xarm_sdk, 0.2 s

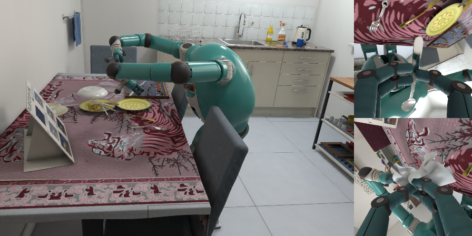R 516 -102 281, -1 86 -51, -45 -46 -77, 0, tips 0 -4 145, 12 6 148, -12 2 148. L 456 87 232, -58 -60 -55, 43 -80 42, 2, tips 0 12 130, 12 -8 130, -12 -7 130. Base. Camera 744 1532 690, -30 -87 -38, -95 31 6
right.set_servo_cartesian([515.8, -102.0, 280.7, -123.4, 23.2, -13.6])
right.set_gripper_position(0)
right.move_thumb(0.0, -4.4, 144.9)
right.move_index(11.5, 5.5, 147.8)
right.move_middle(-11.5, 2.4, 147.6)
left.set_servo_cartesian([455.6, 86.7, 231.9, 142.7, 46.2, -0.3])
left.set_gripper_position(16)
left.move_thumb(0.0, 12.3, 130.4)
left.move_index(11.5, -7.7, 130.1)
left.move_middle(-11.5, -6.7, 129.8)
base.move(0.0, 0.0, 0.0)

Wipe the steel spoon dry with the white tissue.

right.set_servo_cartesian([508.5, -45.5, 252.0, -136.5, 22.9, -26.3])
right.move_thumb(0.0, 20.6, 129.0)
right.move_index(11.5, -17.5, 135.1)
right.move_middle(-11.5, -19.4, 134.8)
left.set_servo_cartesian([450.6, 119.7, 203.4, 167.6, 45.1, 30.7])
left.set_gripper_position(1)
left.move_thumb(0.0, 8.2, 127.4)
left.move_index(11.5, -5.6, 129.0)
left.move_middle(-11.5, -4.3, 129.2)
